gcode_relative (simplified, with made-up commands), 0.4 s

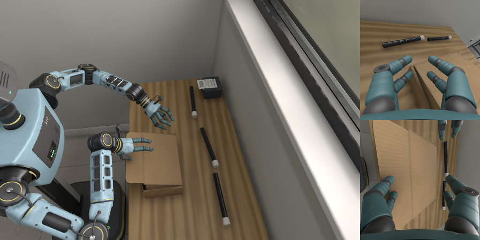R 435 -4 969, 51 26 -82, 85 -1 53, 99, tips 19 -58 131, 19 57 131, -19 58 131, -19 -58 132. L 575 161 923, 66 -53 -53, -41 -85 34, 30, tips 19 23 131, 19 -23 131, -19 -23 131, -19 23 131. Base. Camera 554 -543 1879, 7 60 -80, 99 -12 0

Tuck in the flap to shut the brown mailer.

T1 G91 G1 X-6.6 Y2.0 Z-32.3 A-4.4 B-0.3 C-2.5 S99.6
T2 G91 G1 X46.0 Y-70.1 Z-28.2 A2.4 B-5.6 C2.8 S30.0
